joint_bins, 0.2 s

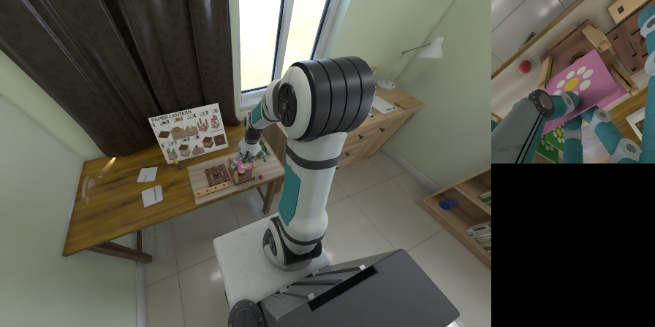R joints 9 11 127 10 38 -15, 486 -39 966, 9 9 -99, 100 -2 9, 1, tips 0 -5 146, 89 -29 145, 6 8 148, -6 8 148, -89 -29 145. Torso joints 683. Base. Head -22 53. Camera 10 159 1621, 56 -22 -80, -37 -93 0

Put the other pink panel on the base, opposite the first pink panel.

119 128 129 110 124 151 0 128 128 128 128 128 128 128 128 128 128 128 128 128 128 128 128 128 128 128 128 128
